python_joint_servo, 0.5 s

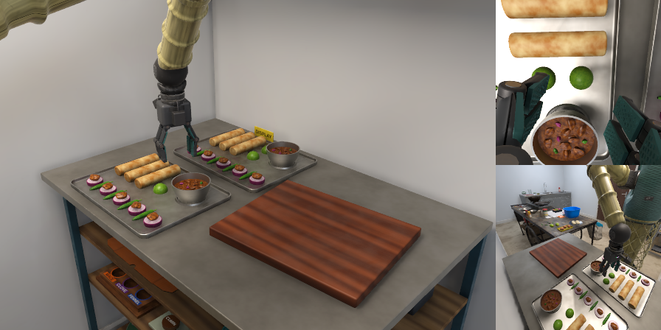R joints 109 16 38 90 -65 -46 -3, 793 -69 109, 1 0 -100, 85 -53 0, 73. Torso joints 799. Base. Camera -115 -866 639, 76 48 -43, 53 -85 0
arm.servo_j([1.894, 0.280, 0.667, 1.568, -1.140, -0.807, -0.047])
arm.gripper.move(0.073)
torso.move(0.799)
base.move(0.000, 0.000, 0.000)

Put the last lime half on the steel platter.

arm.servo_j([2.046, 0.341, 0.640, 1.797, -1.165, -0.794, 0.053])
arm.gripper.move(0.112)
